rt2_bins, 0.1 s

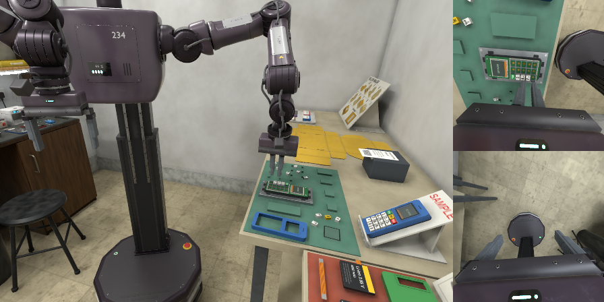R 370 -61 1058, 0 0 -100, 0 -100 0, 110. L 309 489 917, -10 6 -99, -44 -90 -1, 11. Base. Camera 947 222 1276, -90 15 -40, 16 99 2

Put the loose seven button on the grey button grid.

0 128 128 128 128 128 128 0 128 128 128 128 127 131 229 128 128 128
